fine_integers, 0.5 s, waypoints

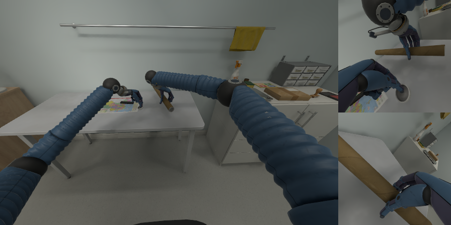R 945 -12 85, 3 4 -100, 34 -94 -3, 45, tips 15 11 145, 22 71 142, 6 71 142, -11 73 137. L 841 156 114, 0 -34 -94, -94 33 -11, 0, tips 17 -40 143, 15 -52 143, 6 -36 77, -9 -36 58. Camera 156 -3 540, 81 -5 -58, -6 -100 1
94451,-1212,8507,-30575,-5281,-619,4476,1501,1142,14524,2236,7110,14230,585,7125,14214,-1077,7316,13737,84133,15588,11412,16640,-23929,4128,0,1672,-3962,14336,1537,-5212,14262,631,-3557,7679,-947,-3565,5777

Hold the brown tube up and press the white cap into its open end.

92406,-7322,10049,-28615,-10598,-1248,2944,1470,3372,14548,2105,5488,13726,585,6164,13902,-1052,6848,13636,83855,13814,15864,16589,-20191,7297,0,1656,-5182,14201,1720,-3752,13647,653,-3566,7371,-950,-3572,5778
